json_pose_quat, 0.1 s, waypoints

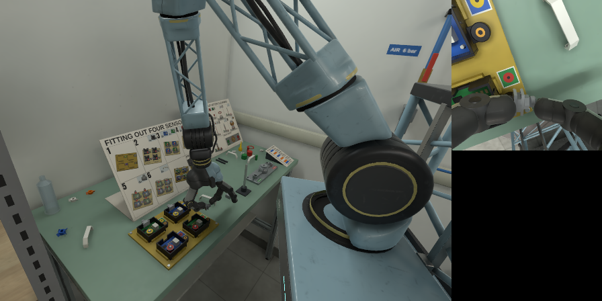R 382 -254 64, -12 -10 -99, -72 -67 16, 17, tips 0 -23 158, 30 102 174, 0 17 161, -30 94 176. Base. Camera 250 362 584, 12 -89 -43, -98 -17 8
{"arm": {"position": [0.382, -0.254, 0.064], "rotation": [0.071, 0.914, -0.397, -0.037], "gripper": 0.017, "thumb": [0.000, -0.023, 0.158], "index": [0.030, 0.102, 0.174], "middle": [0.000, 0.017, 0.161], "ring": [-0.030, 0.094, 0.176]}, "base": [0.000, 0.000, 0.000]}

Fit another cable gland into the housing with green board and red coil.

{"arm": {"position": [0.392, -0.246, 0.065], "rotation": [0.074, 0.967, -0.241, -0.021], "gripper": 0.002, "thumb": [0.000, -0.019, 0.156], "index": [0.030, 0.108, 0.170], "middle": [0.000, 0.010, 0.157]}, "base": [0.000, 0.000, -0.001]}
